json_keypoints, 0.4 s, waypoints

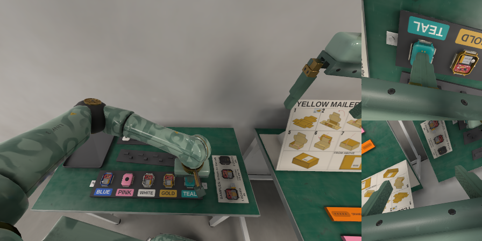R 410 -212 399, 0 0 -100, 0 100 0, 110. L 346 25 40, -1 0 -100, -19 98 0, 0. Base. Camera 147 17 583, 66 15 -74, 22 -98 0
{"right": {"points": [410.4, -212.0, 519.2, 410.3, -277.0, 399.2, 410.3, -147.0, 399.2]}, "left": {"points": [346.9, 26.0, 159.9, 344.2, 35.2, 39.9, 348.0, 15.6, 39.9]}, "base": [0.0, 0.0, 0.000]}

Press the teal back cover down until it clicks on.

{"right": {"points": [410.0, -211.9, 519.9, 410.0, -276.9, 399.9, 410.0, -146.9, 399.9]}, "left": {"points": [344.9, 25.5, 152.6, 343.2, 36.0, 32.6, 347.2, 16.4, 32.6]}, "base": [-0.1, 0.1, 0.000]}
